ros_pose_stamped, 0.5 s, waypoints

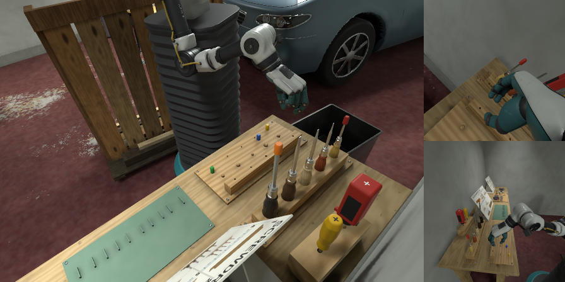R 507 -280 137, 7 0 -100, 99 -9 7, 27, tips 15 26 124, 24 68 125, 6 67 125, -10 40 66, -21 39 60. Base. Camera 654 -923 598, -43 60 -68, 85 51 -9
pose: {position: {x: 0.5066, y: -0.2796, z: 0.1366}, orientation: {x: 0.738, y: 0.674, z: 0.024, w: 0.025}}
gripper: {position: 0.0266}
thumb: {thumb_x: 0.0147, thumb_y: 0.0260, thumb_z: 0.1239}
index: {index_x: 0.0237, index_y: 0.0678, index_z: 0.1253}
middle: {middle_x: 0.0064, middle_y: 0.0673, middle_z: 0.1254}
ring: {ring_x: -0.0098, ring_y: 0.0403, ring_z: 0.0659}
little: {little_x: -0.0211, little_y: 0.0391, little_z: 0.0598}
base: {forward: 0.0000, left: 0.0000, turn_left: 0.000}

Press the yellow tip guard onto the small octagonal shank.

pose: {position: {x: 0.4216, y: -0.2517, z: 0.0640}, orientation: {x: 0.536, y: 0.844, z: 0.029, w: 0.018}}
gripper: {position: 0.0270}
thumb: {thumb_x: 0.0148, thumb_y: 0.0260, thumb_z: 0.1239}
index: {index_x: 0.0236, index_y: 0.0684, index_z: 0.1252}
middle: {middle_x: 0.0064, middle_y: 0.0672, middle_z: 0.1254}
ring: {ring_x: -0.0099, ring_y: 0.0404, ring_z: 0.0657}
little: {little_x: -0.0217, little_y: 0.0389, little_z: 0.0591}
base: {forward: 0.0000, left: 0.0001, turn_left: 0.000}
